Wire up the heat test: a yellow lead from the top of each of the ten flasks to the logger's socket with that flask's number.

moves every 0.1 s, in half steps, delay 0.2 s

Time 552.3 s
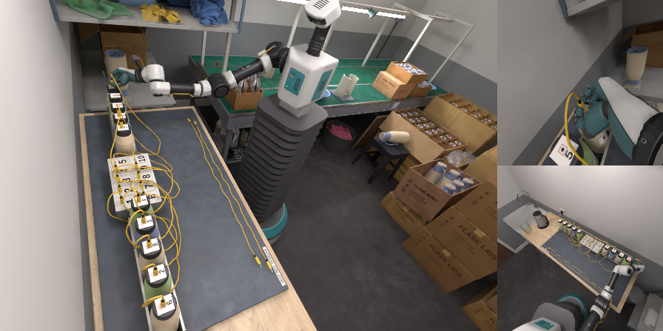C543 R375666521432557455440491580000t518537604i519556607m507545563r490543556l478541551e496657551

R503516503492500486500
R503516499504500489500
R505516498512502492500
R507516498509502499500
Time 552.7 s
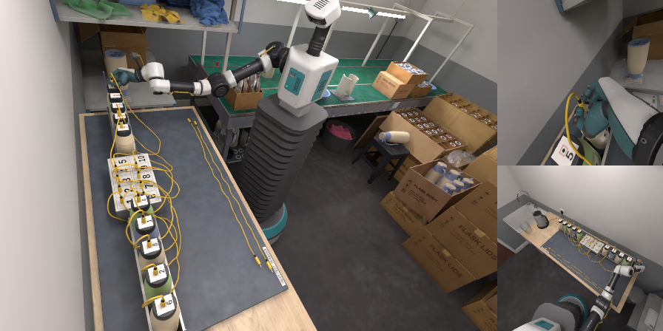C543 R375667522434557451440499580000t518537604i519556607m507545563r490543556l478541551e496657552

R509516499501500503500
R509516499497498503500t502520488i505479484
hold
hold
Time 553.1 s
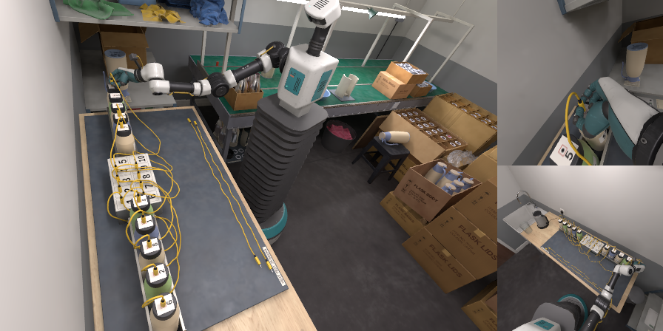C543 R375667522433558453440495580000t519537604i519556607m507545563r490543556l478541551e496657551

hold
R506510500501502498500t502516492i504483489
R507504503t500505498i501493497
R507500503t500499500i500501500
R507494503t500497500i500503500
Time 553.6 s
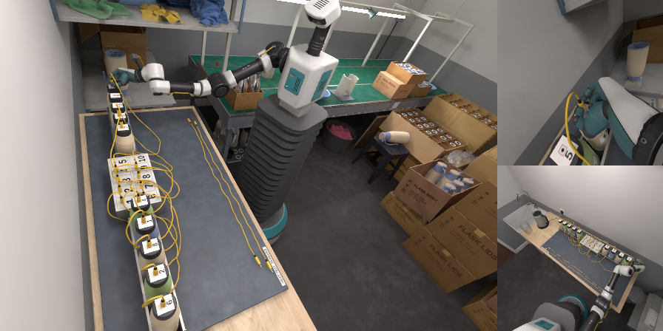C543 R375667522433558453440496580000t519537604i519556607m507545563r490543556l478541551e496657552

R507492503t500496500i500504500
R507488503t500496500
R507482503
R508476501i500503500m500499505r500499502l501498502
